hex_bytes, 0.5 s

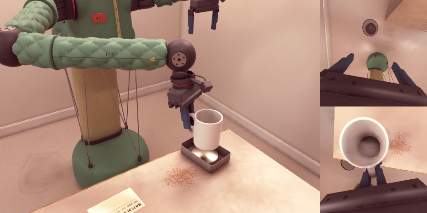R 88 484 716, 16 98 -11, -58 0 -82, 14. L 175 331 1181, 0 100 0, -84 0 -54, 110. Camera 587, 0 51 86, 100 0 0

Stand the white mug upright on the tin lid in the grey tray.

7D081695F800800800FFF800801800800800800000
